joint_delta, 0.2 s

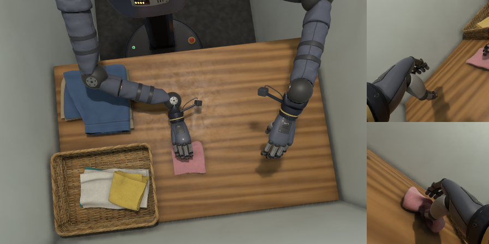R joints 47 7 -87 74 -36 -62 100, 632 67 39, 67 8 -73, 73 9 68, 42, tips 15 18 124, 21 75 125, 4 76 125, -13 76 122, -28 77 109. L joints 69 68 -68 95 79 -38 4, 636 338 239, 29 -12 -95, -88 36 -31, 69, tips 15 -5 124, 21 -89 125, 4 -89 125, -13 -89 122, -28 -91 109. Torso joints 721. Base. Camera 617 47 1169, -9 1 -100, 13 99 0

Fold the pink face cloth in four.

R511508500520550497474504t500497500i500504500m500503500r500503500l500504500 L499500500500499501500501t500500500i500500500m500500500r500500500l500500500 T501 B500500500
